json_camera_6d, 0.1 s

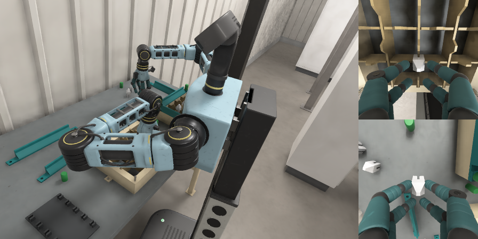R -215 -155 1283, -18 80 58, 75 49 -44, 19, tips 19 -17 131, 19 18 131, -19 10 129, -19 -12 129. L -137 110 969, -15 82 56, 53 -42 74, 30, tips 19 23 131, 19 -23 131, -19 -18 130, -19 17 129. Base. Camera 760, 17 -80 -57
{"right": {"position": [-0.215, -0.155, 1.283], "rotation": [0.635, -0.357, 0.685, 0.752, 0.487, -0.443], "gripper": 0.019, "thumb": [0.019, -0.017, 0.131], "index": [0.019, 0.018, 0.131], "middle": [-0.019, 0.010, 0.129], "ring": [-0.019, -0.012, 0.129]}, "left": {"position": [-0.137, 0.110, 0.969], "rotation": [-0.838, -0.402, 0.369, 0.526, -0.415, 0.743], "gripper": 0.030, "thumb": [0.019, 0.023, 0.131], "index": [0.019, -0.023, 0.131], "middle": [-0.019, -0.018, 0.130], "ring": [-0.019, 0.017, 0.129]}, "base": [0.000, 0.000, 0.000]}

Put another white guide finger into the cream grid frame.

{"right": {"position": [-0.203, -0.144, 1.225], "rotation": [0.615, -0.368, 0.698, 0.770, 0.470, -0.431], "gripper": 0.004, "thumb": [0.019, -0.012, 0.130], "index": [0.019, 0.010, 0.129], "middle": [-0.019, 0.010, 0.129], "ring": [-0.019, -0.013, 0.130]}, "left": {"position": [-0.160, 0.087, 0.965], "rotation": [-0.892, -0.351, 0.283, 0.428, -0.460, 0.778], "gripper": 0.039, "thumb": [0.019, 0.028, 0.131], "index": [0.019, -0.028, 0.131], "middle": [-0.019, -0.025, 0.131], "ring": [-0.019, 0.026, 0.130]}, "base": [0.000, 0.000, 0.001]}
